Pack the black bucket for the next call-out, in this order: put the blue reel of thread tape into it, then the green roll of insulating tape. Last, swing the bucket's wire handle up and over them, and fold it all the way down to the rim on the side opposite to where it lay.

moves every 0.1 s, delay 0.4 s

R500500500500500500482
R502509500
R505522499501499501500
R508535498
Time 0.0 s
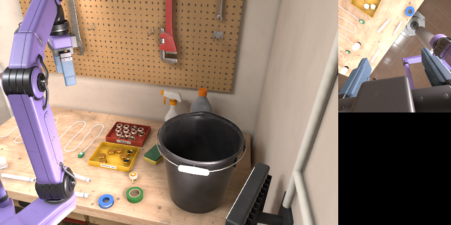C531 R427585440500600500552500414094e428561381

R511544498501498502500
R512548497500498503500
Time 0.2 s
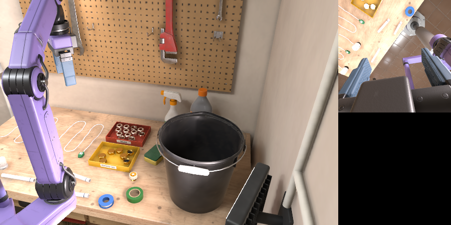C531 R427587440500600500552500414094e428561380

R514548495500498503500
R514548495499497503500
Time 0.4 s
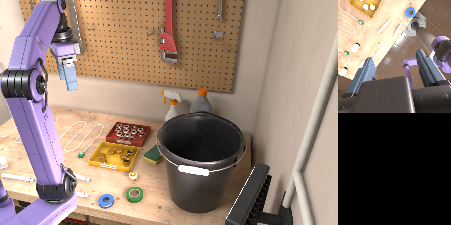C531 R429594440499600501552501415076e429561376

R515548494498497503500
R516548493497497503500
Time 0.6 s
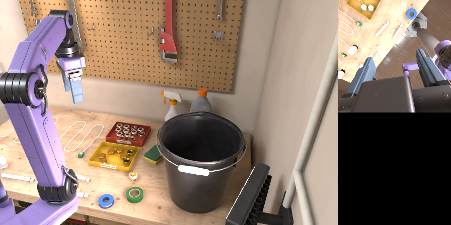C531 R431605439497600501554502416076e430561372

R516548492496497503500
R516547492496497504500
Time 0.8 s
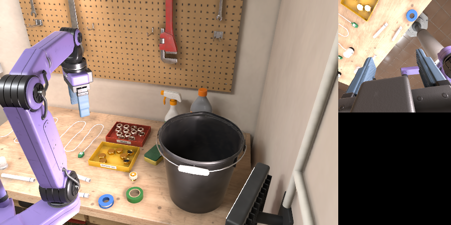C531 R435616438494600500556503417076e431562370

R515547492496497504500
R515547491496497504500
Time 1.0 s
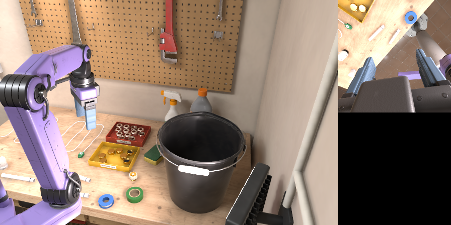C531 R438627436492600498557503418076e432561371

R515547491496497504500
R513547491496497504500
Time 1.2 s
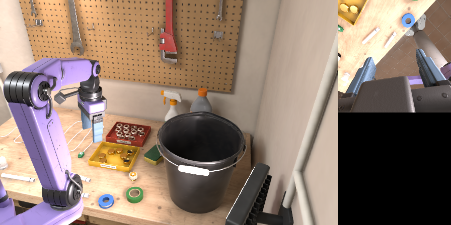C531 R442638435489599494559502420076e434561375

R511548490496497504500
R509548490495497504500
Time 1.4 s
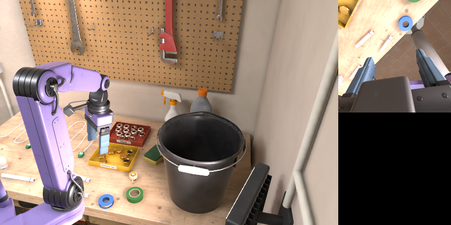C531 R445649433486599491561501421076e437561380

R505547490496497504500
R501542491497498503500
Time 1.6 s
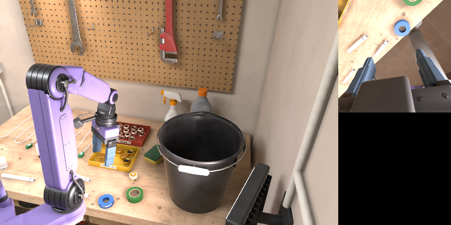C531 R448660431483598487563501422076e441562388

R497533493
R496520496500499500500
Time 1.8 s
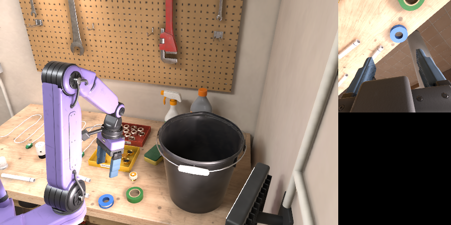C531 R450671428479596483565500424076e446565396

hold
R500501500500500500500
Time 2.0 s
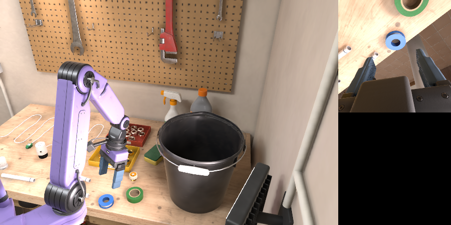C531 R450681426477595480566500425076e450569404

hold
hold
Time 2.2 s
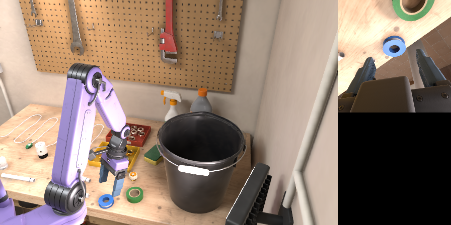C531 R449686425477595479567500425076e451571408

R498504499
R496512497
